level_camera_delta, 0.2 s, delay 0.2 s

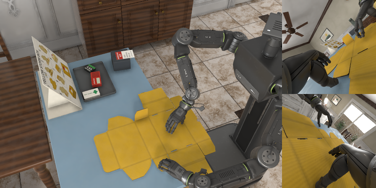R 175 1205 846, -12 99 -12, -68 -17 -71, 81, tips 13 -11 103, 18 86 105, 3 90 105, -10 90 102, -24 88 86. L 109 1192 611, -48 79 39, 62 62 -49, 48, tips 13 -9 105, 18 -70 106, 3 -70 106, -10 -70 102, -23 -72 92. Base. Camera 2046, -1 74 67, 100 1 0

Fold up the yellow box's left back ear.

R501511501491500508500t500501501i500502499m500500500r500500500l500500500 L496501515500500500501t499500500i500500500m500500500r500500500l499500501 B500500500
